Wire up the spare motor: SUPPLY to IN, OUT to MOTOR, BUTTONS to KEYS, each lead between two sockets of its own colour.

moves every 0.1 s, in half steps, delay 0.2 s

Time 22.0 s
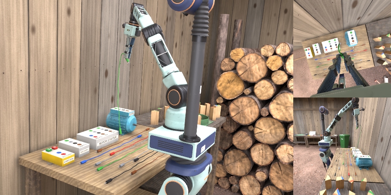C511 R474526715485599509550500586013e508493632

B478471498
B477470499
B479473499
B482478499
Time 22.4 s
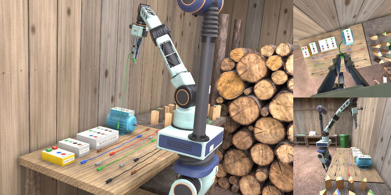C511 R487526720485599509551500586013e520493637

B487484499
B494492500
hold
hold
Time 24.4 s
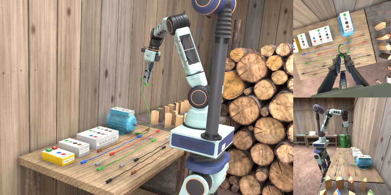C511 R505564706485598509551500586013e538479616

R423556437
R418548441
R415544443e459516477
R414544441
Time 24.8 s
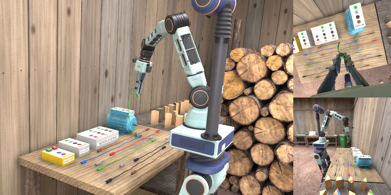C511 R492579692486599509551499586013e535479611

R414544441
R416544442
R414544441
R414542441501500504500
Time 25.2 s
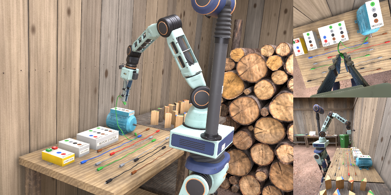C511 R473588680486599509551499586013e526483606

R414544441500500507500e460526475
R414544441504498517500
R413542444510494525500
R415540443514494530500
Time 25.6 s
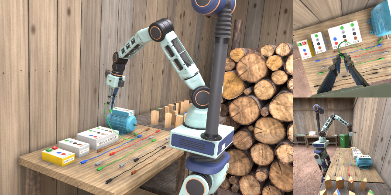C511 R454598667484598510551500586013e516489601

R412542442513494532500
R410544444512494531500
R415544453513494528500
R421540468511494526500
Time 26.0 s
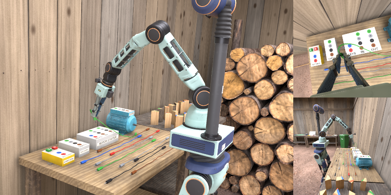C511 R435608654465592517547502588013e513491597

R432538484509496523500
R440536499508496521500
R436538514511496522500
R435540529509496523500
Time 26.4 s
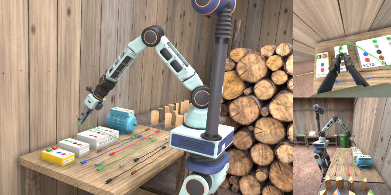C511 R418618647448582523543502590013e508496605

R445540530504496517500
R461538525501498509500
R480534514
R493526507
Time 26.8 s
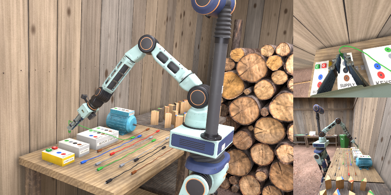C511 R405628650437573526541503591013e504508627

R501514504
hold
hold
hold
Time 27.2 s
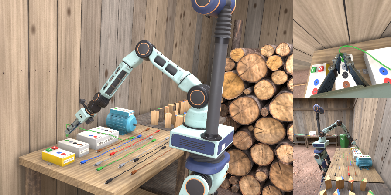C511 R402634652436572526540503591013e502514631

hold
R499500498497498502500
R500498497493498505500
R500498497493498505500
R500498497493500505500
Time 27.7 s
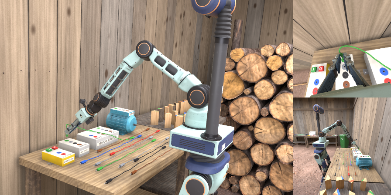C511 R402634652435572524540505592013e502514633

hold
hold
hold
hold
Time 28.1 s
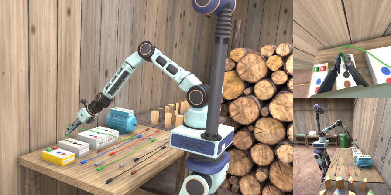C511 R403634651433571522539509591013e505515638

hold
R500506497
R500514497499500498500
R500520497
R500524500
R500528500
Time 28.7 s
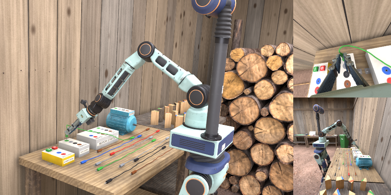C511 R403635651434572521539509591013e504516638

R500530500
R502536499
R504540499
R502540499
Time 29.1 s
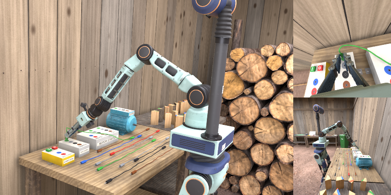C511 R402639651433571522539509591013e503520640

hold
R502530499
hold
R502526499
